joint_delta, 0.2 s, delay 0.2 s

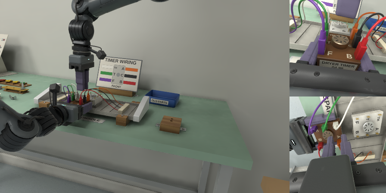R joints 68 9 -98 80 -74 -19 82, 432 -7 100, 0 1 -100, 98 -22 0, 16. L joints 11 6 -91 53 71 -3 -136, 421 -4 30, 97 -22 -7, -22 -97 0, 62. Torso joints 622. Base. Camera -301 -258 309, 95 1 -30, 3 -100 7

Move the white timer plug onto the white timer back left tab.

R497490499485502502495500 L500501500501500500499490 B500500500
